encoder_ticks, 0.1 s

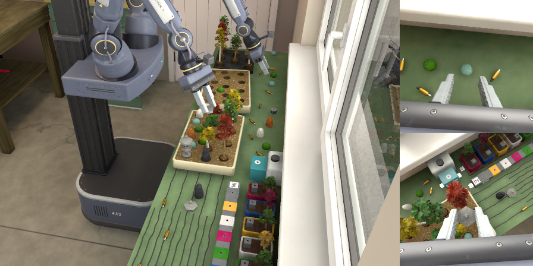R joints -19 20 -42 121 -52 11 55, 456 -368 245, 44 -23 -87, -46 -89 0, 30. L joints -4 59 -20 91 -14 -1 7, 617 244 81, 50 0 -87, 0 -100 0, 43. Torso joints 494. Base. Camera 630 -1391 917, -15 79 -60, 98 20 1
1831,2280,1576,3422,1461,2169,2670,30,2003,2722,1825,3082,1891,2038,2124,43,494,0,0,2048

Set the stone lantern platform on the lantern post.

1631,2331,1464,3471,1428,2158,2811,24,2003,2721,1825,3082,1891,2038,2124,43,494,0,0,2048
